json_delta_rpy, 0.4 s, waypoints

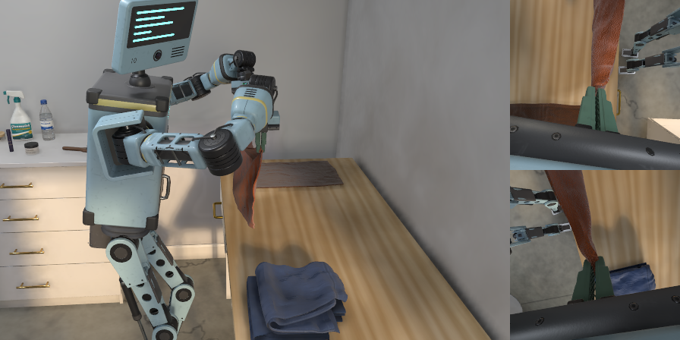R 396 -181 1212, 1 13 -99, 100 -1 1, 4. L 394 258 1210, 3 -39 -92, -98 18 -10, 3. Base. Camera 207 -1701 1772, 10 92 -38, 99 -11 1

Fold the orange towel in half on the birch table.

{"right": {"position": {"x": 4.8, "y": -0.4, "z": -1.5}, "rotation": {"roll": 0.1, "pitch": 0.4, "yaw": 0.1}, "grip": 0.00}, "left": {"position": {"x": 5.2, "y": -0.6, "z": -1.6}, "rotation": {"roll": 0.0, "pitch": 0.6, "yaw": -0.4}}, "base": {"forward": 3.5, "left": -0.8, "turn_left": 0.0}}
